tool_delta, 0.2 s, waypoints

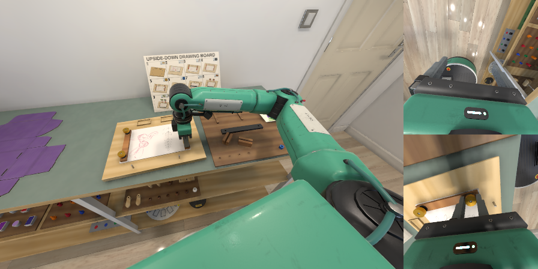R -66 434 383, 0 100 0, 16 0 -99, 27. L -611 444 -182, 1 100 1, -21 0 98, 110. Base. Head -23 46. Camera 488, 0 72 70, 100 0 0

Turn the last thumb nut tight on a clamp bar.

R499499499501499559473 L500500500500500500500 B500500500
